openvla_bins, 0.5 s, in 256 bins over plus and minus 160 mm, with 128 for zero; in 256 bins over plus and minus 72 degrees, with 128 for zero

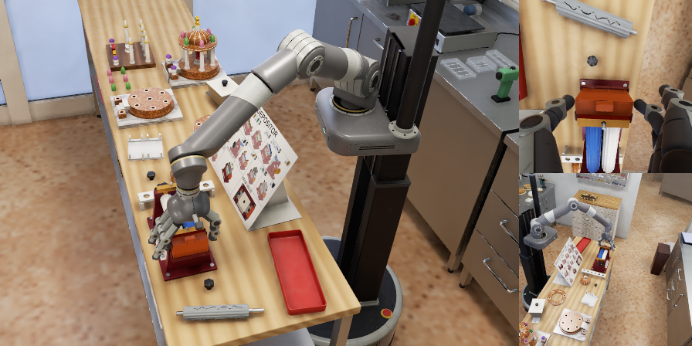R -195 183 1619, -6 77 64, -94 17 -29, 105, tips 0 -67 176, 30 98 175, 0 61 178, -30 97 175. Base. Camera 1333, 5 -77 -64

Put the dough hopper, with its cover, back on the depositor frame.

131 91 115 128 127 128 210 128 128 127 128 144 116 128 131 128 128 144 116 128 128 128
